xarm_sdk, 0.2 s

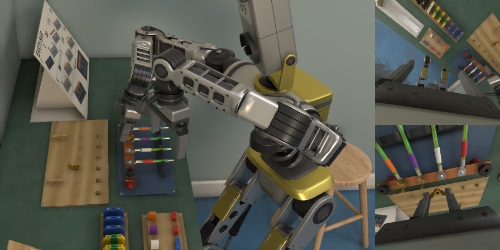R 356 -286 101, 24 -10 -96, 40 92 1, 37. L 401 45 311, 0 0 -100, 0 -100 0, 110. Base. Camera 986 986 1152, -46 -67 -58, -84 54 4
right.set_servo_cartesian([356.1, -285.8, 101.2, 179.6, 15.3, 156.1])
right.set_gripper_position(284)
left.set_servo_cartesian([401.4, 45.5, 311.1, 180.0, 0.0, 0.1])
left.set_gripper_position(850)
base.move(0.0, 0.0, 0.0)

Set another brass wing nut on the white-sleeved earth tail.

right.set_servo_cartesian([347.9, -263.2, 86.5, 179.9, 16.3, 164.3])
right.set_gripper_position(0)
left.set_servo_cartesian([401.5, 45.4, 311.4, 179.9, 0.0, 0.1])
base.move(0.1, 0.0, 0.0)
